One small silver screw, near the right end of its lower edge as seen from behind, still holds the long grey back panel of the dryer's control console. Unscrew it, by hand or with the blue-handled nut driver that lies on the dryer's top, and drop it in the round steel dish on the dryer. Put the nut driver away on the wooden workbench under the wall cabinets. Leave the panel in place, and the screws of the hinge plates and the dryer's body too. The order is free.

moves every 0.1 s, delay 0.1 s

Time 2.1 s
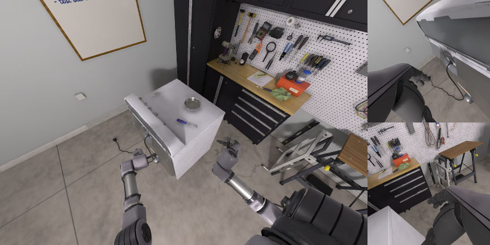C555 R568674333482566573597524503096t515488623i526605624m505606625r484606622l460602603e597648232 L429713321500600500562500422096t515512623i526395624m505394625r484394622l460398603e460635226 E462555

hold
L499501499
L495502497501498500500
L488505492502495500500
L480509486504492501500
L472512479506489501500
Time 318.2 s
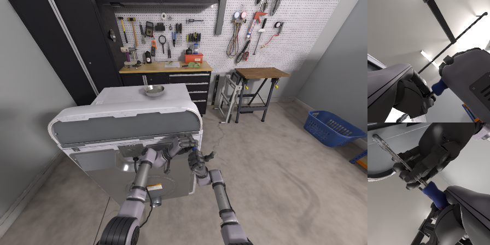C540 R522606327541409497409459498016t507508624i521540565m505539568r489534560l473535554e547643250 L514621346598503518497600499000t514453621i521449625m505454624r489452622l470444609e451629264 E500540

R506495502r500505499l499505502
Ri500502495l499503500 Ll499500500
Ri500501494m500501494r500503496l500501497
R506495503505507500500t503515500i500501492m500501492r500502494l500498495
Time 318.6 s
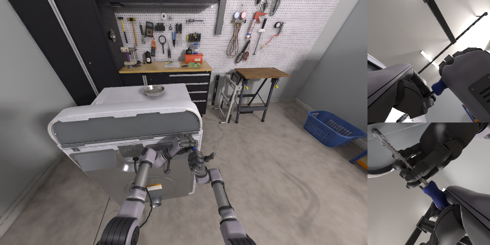C540 R522606326543410495410457497017t507508624i522542567m505540569r489536563l473539557e546641252 L514621346598503518497600499000t514453621i521449625m505454624r489452622l470444608e451629264 E500540

Rt506532499i500500491m500500490r500502492l500498495
Rt507536497r500502491l500497495
R506494503t508537490i500501491m500500490r500502492l500498496
Rt509537482i500501492m500501490r500503494
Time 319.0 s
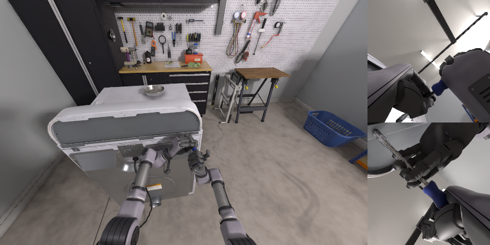C540 R522606326543410495410457497000t513541622i521539565m505538567r489534559l473535553e546641252 L514621346598503518497600499000t514453622i521449625m505454624r489452622l470444609e451629264 E500540

Rt508531479i500502493m500501490r500504496l500501500
Rt507526479i500502494m500501491r500505499l500502503
Rt507524479r500506501l499503504
Rt507523480i500502495m500502492r499506501l499504504
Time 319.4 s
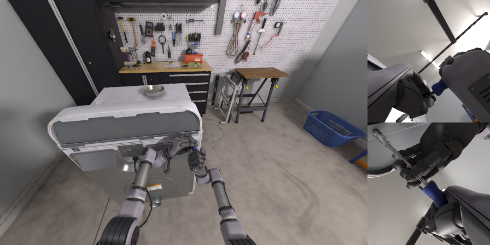C540 R522606326543410495410458498000t518560612i521540565m505537566r489534561l473535554e546641252 L514621346598503518497600499000t514453621i521449625m505454624r489452622l470444609e451629264 E500540

Rt506521481i500502494l499504503
hold
hold
R497494502507507480500
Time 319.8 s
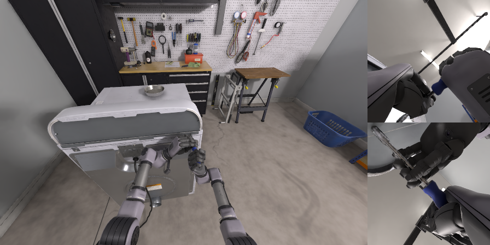C540 R522605326544410494410457497000t519563608i522541566m505537564r489536563l473539557e546640253 L514621346598503518497600499000t514453621i521449625m505454624r489452622l470444609e451629264 E500540

R487492501510506460500
R484494501512506451500
R482498501512506449500
R482502501512505448500t506520482i500502498m500505501r500502494l501496496
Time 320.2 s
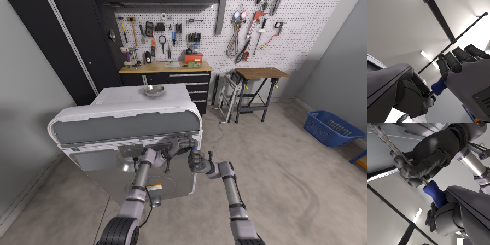C540 R513604325494401484400507495000t519563608i521540565m505536563r489535563l473539558e553642252 L514621346598503518497600499000t514453621i521449625m505454624r489452622l470444609e451629264 E500540

R482506502513505447500t506520481i500503496m500508503r500502492l501496497
R482510502513503447500m500508504l501495497
R482513502513502448500t506520481i500503495m500508503r500501491l501497495
R484516503513500448500r500502491l500499495
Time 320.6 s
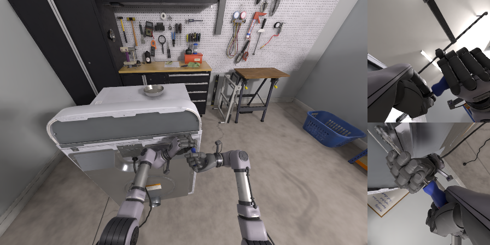C540 R504610323431432475430571501000t520564606i521540564m505537564r489535562l474534555e558641253 L514621346598503518497600499000t514453622i521450625m505454624r489452622l470443609e450630264 E500540

R488518503512499451500i500503495l500502495 Li498522488
R492511504509498467500
Ri500503499m500504499r500505498l499503503 Ll500501500
Ri500504498m500505499r500505499l500503505 Ll500501500
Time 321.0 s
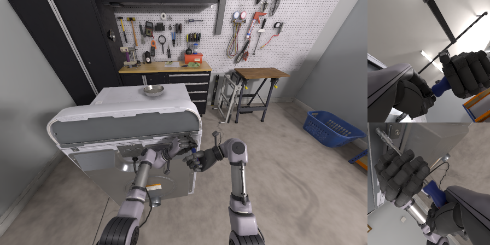C540 R499617323406479474476597509000t520564606i521540564m505537564r489534560l473535552e549637257 L514622346598503518497600500000t514454622i521450625m505454624r489453622l470443609e451629264 E500540

Ll500501500
R497500504t500502501i500504497m500506501l500502504
Rt493472514i500503496m500507501r500504496 Ll500502500
Rt493469515m500507502r500503495l500499500
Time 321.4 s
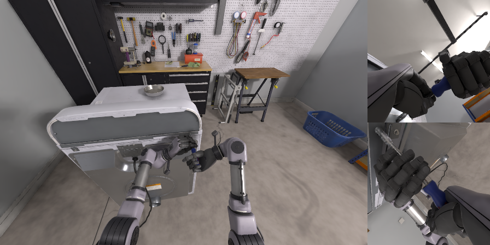C540 R499617323406480474477597508000t519561609i521540564m505537564r489535562l473537557e548636258 L514622346598503518497600499000t514454622i521450625m505454624r489453622l470442609e450629264 E500540

Rt493466512i500503496m500508503r500503494l500498496
Rt494468505l500498494 Ll500503499
Rt495475502i500505499l500499494 Ll500503499
Rt497484500i501505500m500508503l500500494
